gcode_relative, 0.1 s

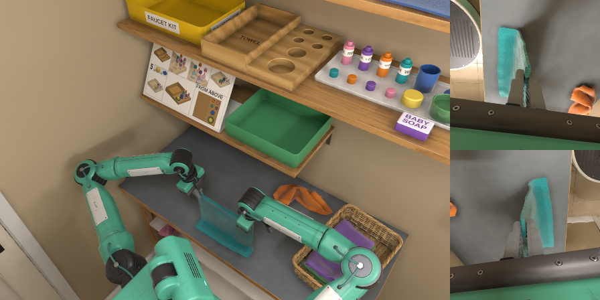R 468 43 189, 16 15 -98, -99 -1 -17, 7. L 464 281 190, 17 -15 -97, 99 1 17, 5. Base. Camera -167 -389 1362, 54 45 -71, 61 -79 -4

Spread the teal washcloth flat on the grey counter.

T1 G91 G1 X12.4 Y0.1 Z-8.7 A-0.1 B-0.7 C0.0 S4.4
T2 G91 G1 X12.5 Y0.3 Z-8.8 A0.1 B-0.7 C0.2 S0.4
